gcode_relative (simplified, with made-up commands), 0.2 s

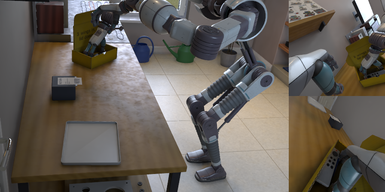R 790 -181 787, 5 -8 -100, 75 67 -1, 89, tips 21 4 153, 30 114 155, 6 114 154. L 783 42 1048, 27 -19 -94, -77 54 -34, 59, tips 21 -18 153, 30 -97 154, 6 -98 155. Base. Camera 1028 1817 1633, -24 -85 -48, -97 22 9

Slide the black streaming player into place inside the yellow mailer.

T1 G91 G1 X5.0 Y-6.3 Z0.1 A0.0 B0.0 C0.0 S74.3
T2 G91 G1 X0.0 Y0.0 Z0.0 A0.0 B0.0 C0.0 S58.6
